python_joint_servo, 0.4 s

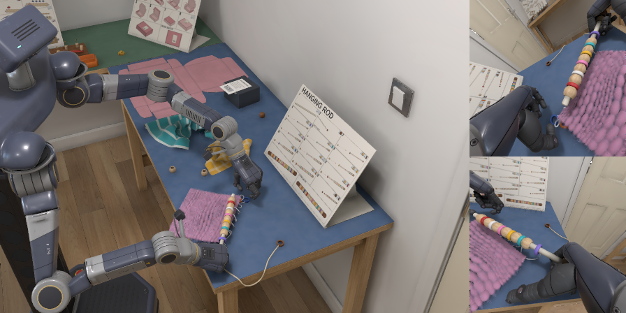R joints 73 36 -84 94 47 -51 22, 527 -203 781, 8 43 -90, 100 -4 7, 36, tips 60 -13 115, 21 42 64, 5 33 87, -9 37 59, -15 24 69. L joints 22 74 -93 59 86 -43 -13, 627 40 809, 0 0 -100, -67 74 0, 20, tips 16 -22 107, 17 -71 108, 6 -43 74, -10 -40 66, -21 -39 60. Torso joints 524. Base. Camera 570 -1165 1953, 1 78 -63, 100 -4 -2
right.servo_j([1.278, 0.635, -1.461, 1.648, 0.818, -0.889, 0.378])
right.gripper.move(0.036)
right.move_thumb(0.060, -0.013, 0.115)
right.move_index(0.021, 0.042, 0.064)
right.move_middle(0.005, 0.033, 0.087)
right.move_ring(-0.009, 0.037, 0.059)
right.move_little(-0.015, 0.024, 0.069)
left.servo_j([0.385, 1.300, -1.615, 1.038, 1.501, -0.759, -0.234])
left.gripper.move(0.020)
left.move_thumb(0.016, -0.022, 0.107)
left.move_index(0.017, -0.071, 0.108)
left.move_middle(0.006, -0.043, 0.074)
left.move_ring(-0.010, -0.040, 0.066)
left.move_little(-0.021, -0.039, 0.060)
torso.move(0.524)
base.move(0.000, 0.000, 0.000)

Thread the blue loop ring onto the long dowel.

right.servo_j([1.279, 0.635, -1.461, 1.648, 0.820, -0.889, 0.377])
right.move_thumb(0.060, -0.013, 0.116)
right.move_index(0.021, 0.042, 0.063)
right.move_middle(0.005, 0.033, 0.088)
right.move_ring(-0.010, 0.040, 0.057)
right.move_little(-0.013, 0.024, 0.068)
left.servo_j([0.339, 1.257, -1.494, 0.892, 1.677, -0.888, -0.696])
left.move_thumb(0.016, -0.023, 0.107)
left.move_middle(0.006, -0.044, 0.075)
left.move_ring(-0.010, -0.040, 0.065)
